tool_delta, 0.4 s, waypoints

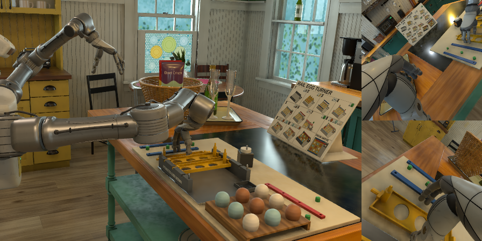R 28 523 1427, 0 100 0, -46 0 89, 68, tips 12 9 134, 26 93 135, 7 93 135, -11 44 71. L -317 266 1734, 0 100 0, -99 0 -12, 104, tips 9 10 133, 25 -112 135, 6 -113 135, -11 -113 131. Base. Camera 561, 1 27 96, 100 -4 0

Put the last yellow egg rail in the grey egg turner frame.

R501500509500500500499t500501500i500499500m500499500r500500500 L500500500500500500500 B500500500
